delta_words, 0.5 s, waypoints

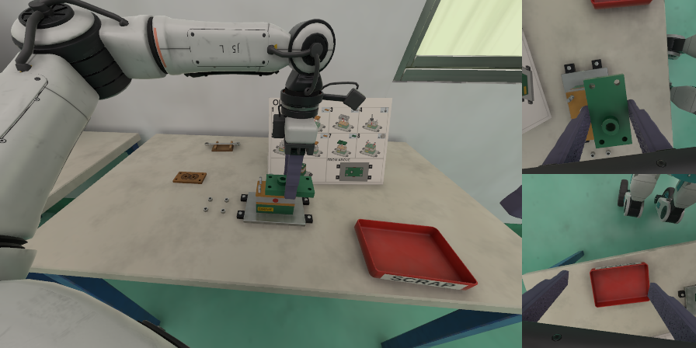R 370 157 112, -1 100 0, -92 -1 40, 128. L 67 272 308, 0 100 -1, -8 -1 -100, 58. Base. Head 24 38. Camera 429, 0 62 78, 100 0 0

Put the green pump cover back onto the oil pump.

R right 0 tipright 1 L left 23 up 13 away 55 tipaway 1 close 10 B500500500 E500500
